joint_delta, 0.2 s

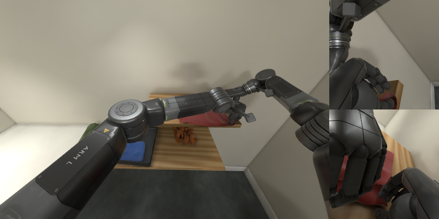R joints 93 41 -84 38 132 -88 -79, 586 -328 355, 5 19 -98, 21 96 19, 19, tips 15 30 124, 21 64 126, 4 64 125, -13 65 122, -28 67 110. L joints 94 -19 -90 56 74 -38 24, 482 -339 358, 16 -27 -95, -47 82 -32, 17, tips 15 -30 124, 21 -61 125, 4 -62 125, -13 -63 122, -28 -67 110. Torso joints 399. Base. Head 0 35. Camera 81 -4 707, 81 0 -58, 0 -100 0

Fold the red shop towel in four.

R508498492498485494504512t500494500i500506500m500505500r501505500l501504499 L497496499493496507498512t500505500i501491500m500494501r500494500l501496500 B500500500
